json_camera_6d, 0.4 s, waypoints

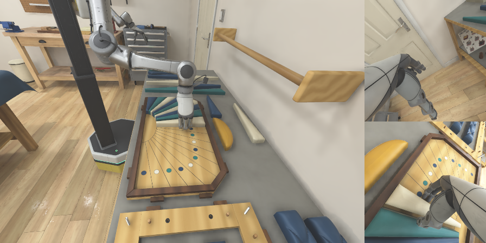R 20 -7 724, -6 47 88, 1 88 -47, 50, tips 13 17 134, 25 84 136, 7 83 136, -11 84 132. L -423 -799 1538, -5 79 61, -98 7 -17, 104, tips 9 10 133, 25 -112 135, 6 -113 135, -11 -113 131. Base. Camera 1296, 5 -79 -61
{"right": {"position": [0.020, -0.007, 0.724], "rotation": [0.998, 0.021, 0.056, 0.008, 0.883, -0.469], "gripper": 0.050, "thumb": [0.013, 0.017, 0.134], "index": [0.025, 0.084, 0.136], "middle": [0.007, 0.083, 0.136], "ring": [-0.011, 0.084, 0.132]}, "left": {"position": [-0.423, -0.799, 1.538], "rotation": [0.176, 0.605, -0.776, -0.983, 0.071, -0.168], "gripper": 0.104, "thumb": [0.009, 0.010, 0.133], "index": [0.025, -0.112, 0.135], "middle": [0.006, -0.113, 0.135], "ring": [-0.011, -0.113, 0.131]}, "base": [0.000, 0.000, 0.000]}

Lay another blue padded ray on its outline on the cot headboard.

{"right": {"position": [0.025, -0.015, 0.728], "rotation": [0.999, 0.047, 0.021, -0.033, 0.897, -0.441], "gripper": 0.049, "thumb": [0.013, 0.018, 0.134], "index": [0.025, 0.084, 0.136], "middle": [0.007, 0.084, 0.136], "ring": [-0.011, 0.084, 0.132]}, "left": {"position": [-0.423, -0.799, 1.538], "rotation": [0.176, 0.604, -0.777, -0.983, 0.071, -0.168], "gripper": 0.104, "thumb": [0.009, 0.010, 0.133], "index": [0.025, -0.112, 0.135], "middle": [0.006, -0.113, 0.135], "ring": [-0.011, -0.113, 0.131]}, "base": [0.000, 0.000, 0.000]}
